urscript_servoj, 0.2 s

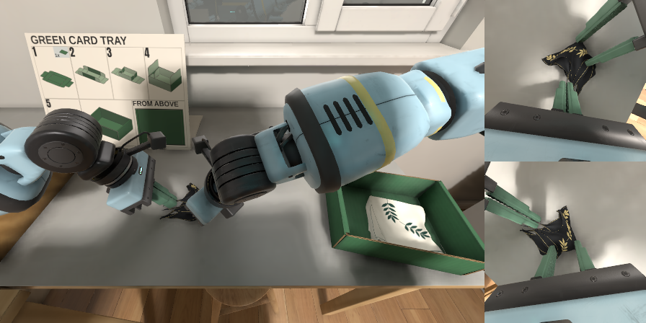R joints 145 11 -109 115 74 -52 62, 457 76 797, 31 37 -88, 77 -64 0, 36. L joints 110 56 -71 124 89 -76 -9, 463 161 799, 10 -40 -91, -97 -25 0, 2. Torso joints 252. Base. Head 0 46. Camera 239 -1 1153, 70 0 -72, 0 -100 0
servoj([2.5330, 0.1972, -1.9093, 2.0062, 1.2948, -0.9050, 1.0848]) # right
rq_move(172) # right
servoj([1.9270, 0.9695, -1.2412, 2.1688, 1.5601, -1.3226, -0.1565]) # left
rq_move(251) # left
set_torso([0.252])
set_base([0.000, 0.000, 0.0000])
set_head([-0.0010, 0.7986])

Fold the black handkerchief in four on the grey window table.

servoj([2.5127, 0.1906, -1.9232, 1.9923, 1.2929, -0.8951, 1.0780]) # right
servoj([1.9179, 0.9871, -1.2385, 2.2145, 1.5329, -1.3081, -0.0778]) # left
rq_move(255) # left
